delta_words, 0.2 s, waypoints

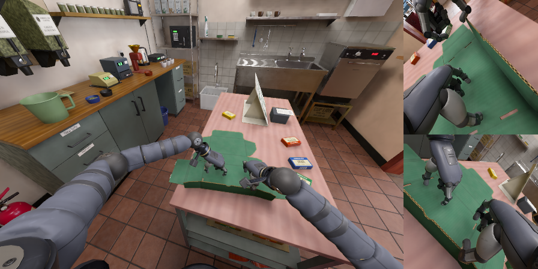R 198 515 326, -1 99 11, -12 -11 99, 28, tips 19 18 107, 16 77 107, 6 43 74, -10 41 66, -21 39 60. L 68 582 401, 0 100 1, -98 0 17, 44, tips 13 -8 123, 16 -90 124, 6 -44 74, -10 -40 66, -21 -39 60. Base. Camera 598, 0 64 77, 100 0 0

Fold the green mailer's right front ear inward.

R right 19 up 6 near 18 ccw 9 open 1t498499500i500500501m500500500r500500500l500500500 L left 4 down 14 near 1 tipleft 1 close 3t501499500i500504501m500500499r500501500l500500500 B500500500
